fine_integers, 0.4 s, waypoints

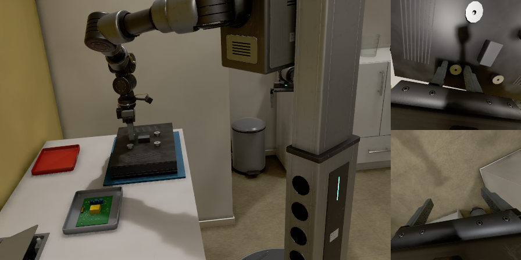R 425 -503 25, 0 0 -100, 74 68 0, 110. L 553 279 74, 0 0 -100, -85 52 0, 38. Base. Camera -717 955 645, 73 -57 -37, -63 -77 -6
42459,-50344,2461,-12639,-28756,-1,11000,55299,27931,7358,15324,-27385,-56,3759,0,0,0

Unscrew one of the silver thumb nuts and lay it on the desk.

42456,-50342,2457,-12638,-28755,-1,11000,55318,27958,7352,15322,-27402,-45,1959,0,0,-1
